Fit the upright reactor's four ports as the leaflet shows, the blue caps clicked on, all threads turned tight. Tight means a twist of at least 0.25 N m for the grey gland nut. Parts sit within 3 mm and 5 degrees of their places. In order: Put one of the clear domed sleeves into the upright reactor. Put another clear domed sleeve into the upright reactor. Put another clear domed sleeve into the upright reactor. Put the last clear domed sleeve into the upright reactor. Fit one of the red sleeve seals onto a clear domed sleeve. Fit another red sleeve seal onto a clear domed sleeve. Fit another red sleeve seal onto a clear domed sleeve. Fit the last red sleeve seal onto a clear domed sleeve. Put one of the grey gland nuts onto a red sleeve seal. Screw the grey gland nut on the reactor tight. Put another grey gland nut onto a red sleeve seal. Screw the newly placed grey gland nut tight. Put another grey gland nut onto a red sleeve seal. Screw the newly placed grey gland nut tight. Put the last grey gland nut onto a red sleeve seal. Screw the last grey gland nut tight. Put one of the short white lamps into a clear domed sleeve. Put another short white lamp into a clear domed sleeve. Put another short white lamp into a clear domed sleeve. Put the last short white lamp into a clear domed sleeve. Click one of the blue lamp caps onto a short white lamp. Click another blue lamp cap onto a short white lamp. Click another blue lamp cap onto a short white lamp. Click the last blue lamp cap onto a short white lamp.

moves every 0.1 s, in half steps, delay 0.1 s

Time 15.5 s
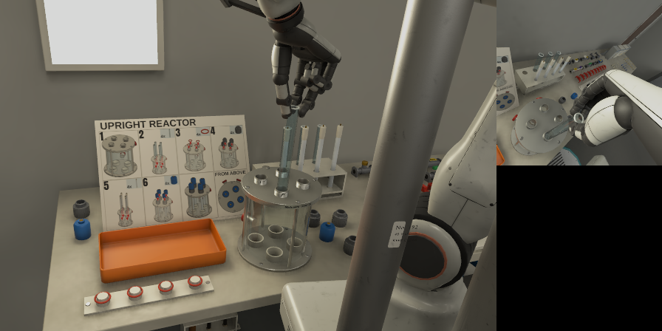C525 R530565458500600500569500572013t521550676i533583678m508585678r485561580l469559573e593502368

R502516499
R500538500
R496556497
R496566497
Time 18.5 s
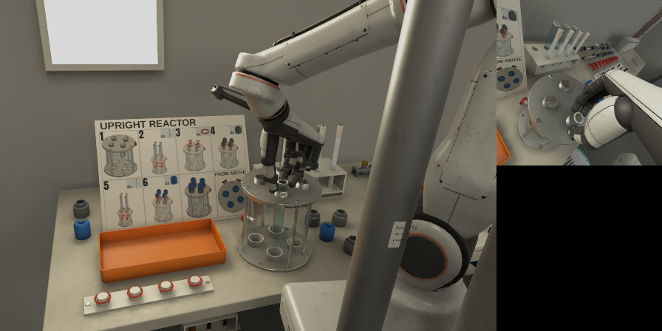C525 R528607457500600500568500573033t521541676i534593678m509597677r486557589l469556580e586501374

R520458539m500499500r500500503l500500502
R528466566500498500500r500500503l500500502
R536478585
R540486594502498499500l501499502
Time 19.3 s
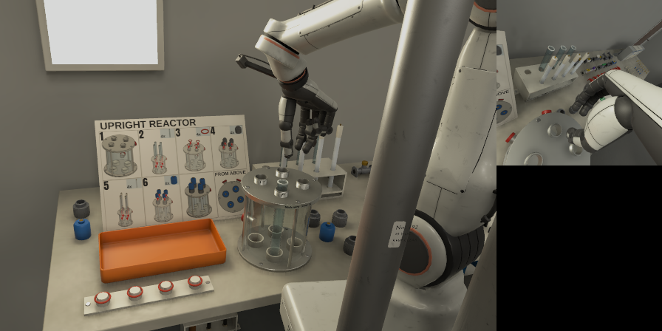C525 R540597486500600498566502575037t521537676i533596678m509596678r486557594l470555585e579500379

R540488594504498498500
R538490595504498498500
R538490595504498500500
R541488596504498500500
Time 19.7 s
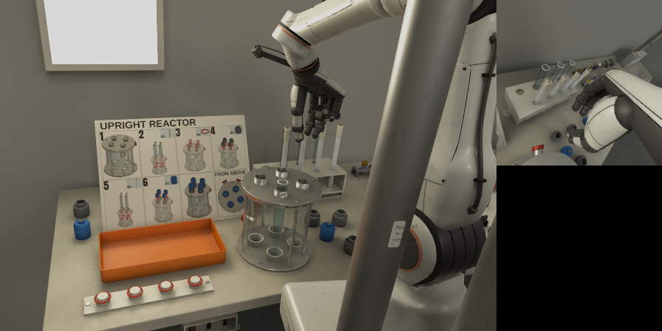C525 R548595508500600498564502577037t521537676i533596678m509596678r486557594l470555585e573501390

R541488596504498498500
R538488595504498498500
R538488595504496500500
R541488596
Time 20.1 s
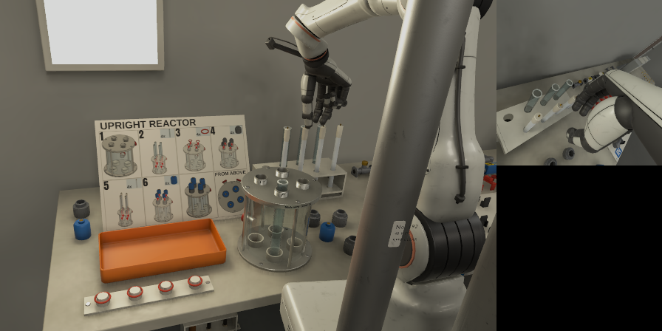C525 R558592532500600498562501578037t521537676i533596678m509596678r486557594l470555585e570505409

R541488596
R537492593502498499500
R531510581
R528530564504498500500
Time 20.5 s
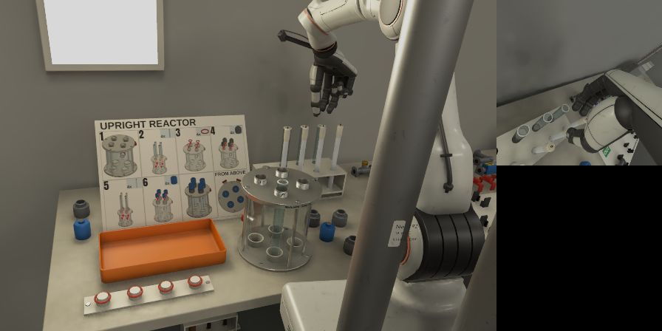C525 R566590553500600498561502579037t521537676i533596678m509596678r486557594l470555585e570513426

R517540538504498500500
R505538515504498500500
R499524503
hold
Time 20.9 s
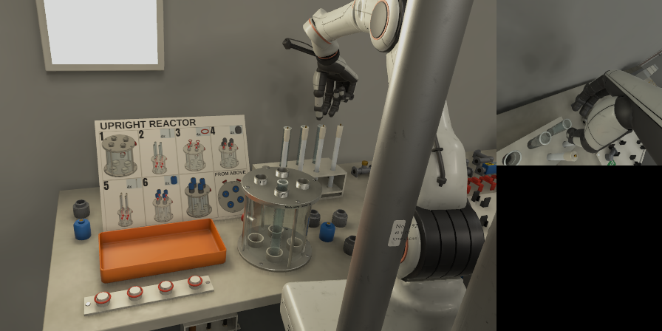C525 R569598560500600499560501580037t521537676i533596678m509596678r486557594l470555585e570516430

R501498497
hold
hold
hold
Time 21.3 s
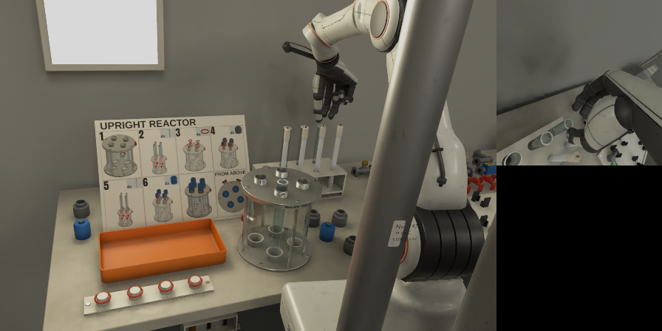C525 R569599560500600500560500580037t521537676i533596678m509596678r486557594l470555585e570516430

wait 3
R498510496
R498522496
R496532497
R498532496
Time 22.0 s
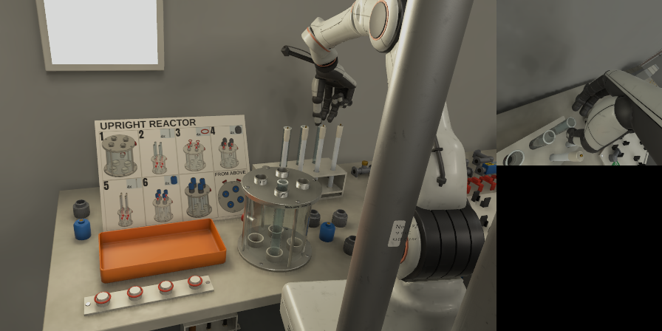C525 R569602560500600500560500580037t521537676i533596678m509596678r486557594l470555585e570516431

R498530496
R501524497
R501512497
hold
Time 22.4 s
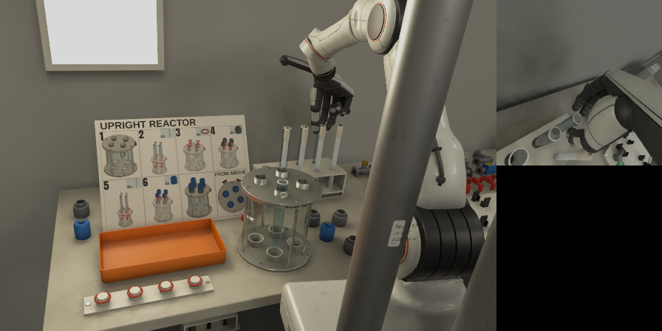C525 R568609560500600500560500580037t521537676i533596678m509596678r486557594l470555585e570517432

hold
Rt500502500i500499500m500498500
Rt500504500i500497500m500496500
Rt500504500m500496500
Rt500504500i500497500m500496500
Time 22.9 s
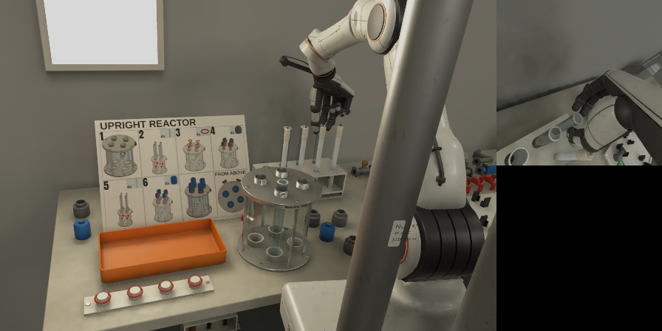C525 R568608560500600500560500580034t521539676i533595678m509594678r486557594l470555585e570517432

Rt500504500i500497500m500496500
Ri500497500m500496500
Rt500503500i500497500m500496500
Rt500503500i500497500m500496500
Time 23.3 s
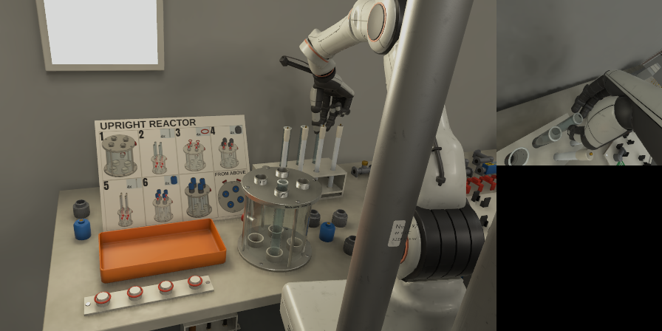C525 R568608560500600500560500580025t522544676i533591678m509589678r486557594l470555585e570517432

Rt500504500i500496500m500496500
Rm500495500
Rt499499500i500496500m500501500
Ri500496500m500501500
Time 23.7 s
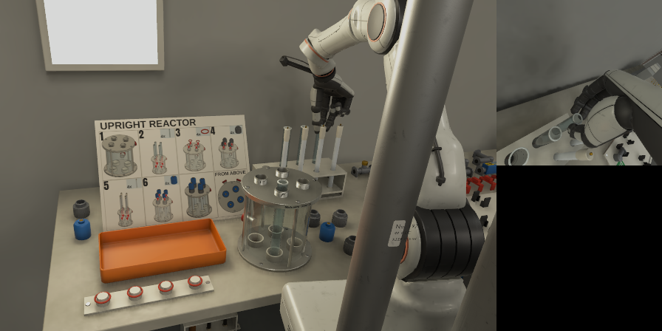C525 R568608560500600500560500580018t522546677i533587678m509585678r486557594l470555585e570517432

Ri500499501
Rt501512497i500498499m499494498r500500498l500500498
Rt502520495i499495498m499490497r500500496l501500496
Rt502516495m500492497r500500496l501501496
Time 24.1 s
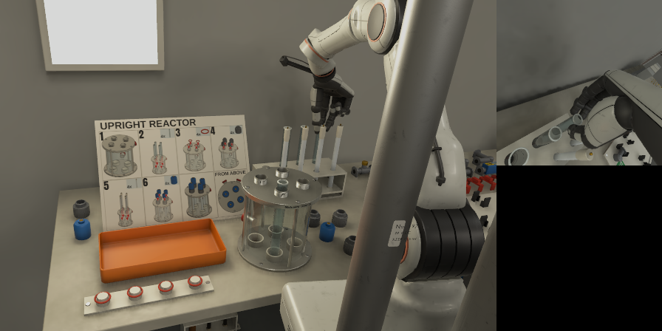C525 R568608560500600500560500580018t521546676i534585678m509585678r486557593l470555584e570517432

Rt502517495i498492497m500491496r500500496l501501496
Rt502519494i498490497m500489496r500500496l501501496
Rr500501496
Rt502520493m499489495r500501496l500501497
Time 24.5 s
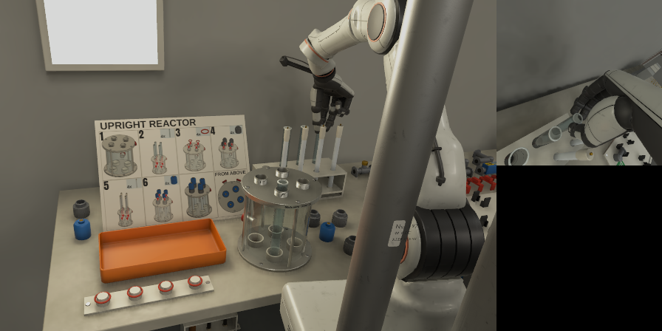C525 R568608560500600500560500580015t522549676i533585678m509584678r486557588l470556579e570517432

Rt502521493i499490496r500501496l500501497
R502498499500498500500t502522493m499489495r500501496l500501497
R502496499500486500500i498490496r500501496l500501497
R501492497500472500500t502523492m500489495
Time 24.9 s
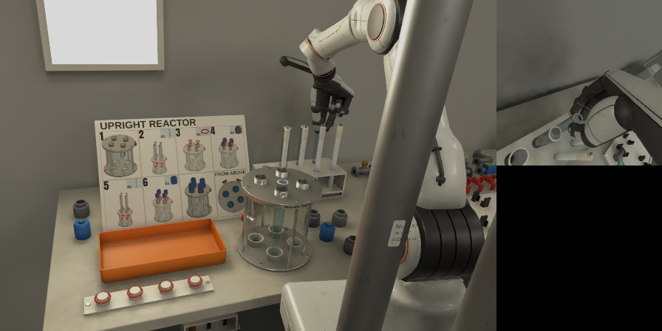C525 R568609560500600500558500581014t522549676i534585677m509584678r486558582l470558574e570517431

R501482497501462502500t502524491i498489496m500488494r499502498l500501498
R501472497501458502500t502527490i498487496m499486494
R504448498501470502500r499502499
R504428498501486502500
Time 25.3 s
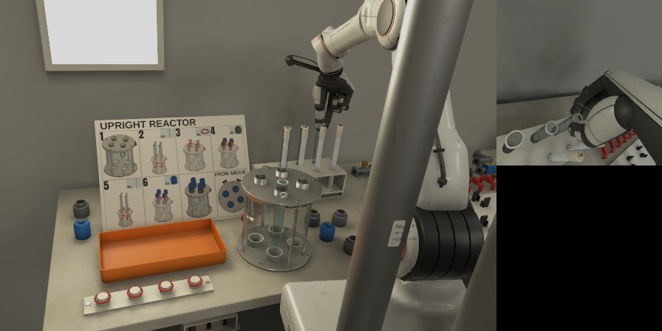C525 R568605560500600500536500593014t522549676i534585677m509584678r486560580l469559572e573515428

R501432497501488502500i497487495r500501499
R501450497500482500500
R502468499500468500500
R502476499500454500500
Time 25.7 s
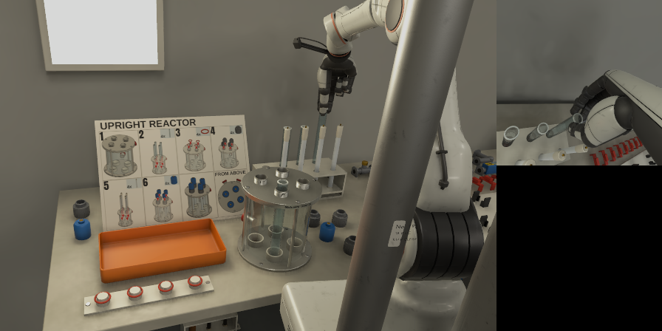C525 R568592560501600500521500598014t522549676i533585677m508584678r486561579l469559572e575512424

R502476499501454502500
R501470497501464502500
R501450497499478503500
R501424497
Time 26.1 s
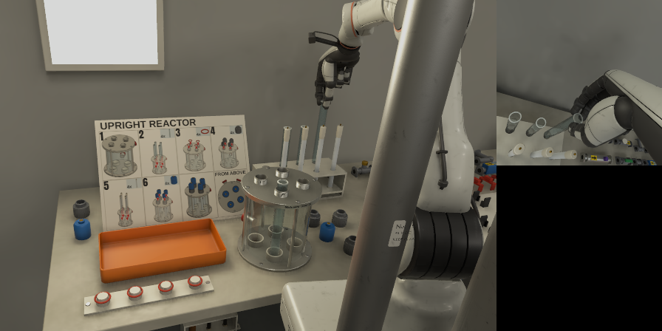C525 R568586560501600500490500600014t522549676i533585677m508584678r486561579l469559572e578512425

R502404499
R501396497500504500500
R501394497500506500500
R500392496500506500500
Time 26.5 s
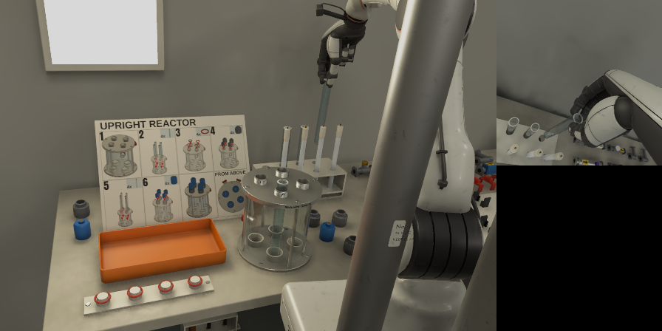C525 R568565560500600500490500600014t522549676i533585677m508584678r486561579l469559572e578512425

R496396487500506500500
R488400475500506500500
R474416453500506500500
R461438430498506501500
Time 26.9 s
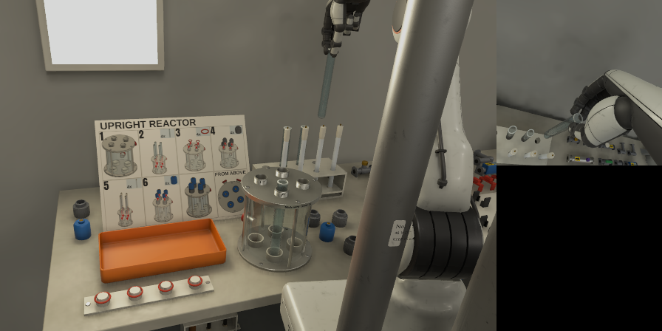C525 R567545558500600501494499600014t522549676i533585677m508584678r486561579l469559572e577513426

R453468414498506501500
R449494407499506498500
R449512407499506498500
R450518409498504501500
